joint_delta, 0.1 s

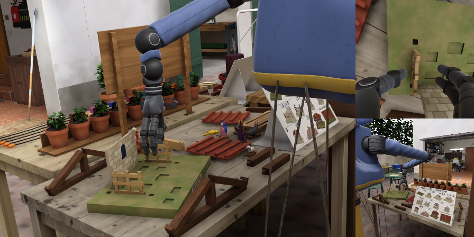R joints 81 23 -107 102 -66 -10 53, 661 6 97, -3 9 -100, -41 91 10, 65, tips 0 -28 176, 15 60 180, -15 59 180. Torso joints 844. Base. Camera -316 941 554, 66 -71 -26, -75 -66 -9

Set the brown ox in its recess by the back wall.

R533506514517475531532509t500500499i500508498m500509498 T501 B500500500
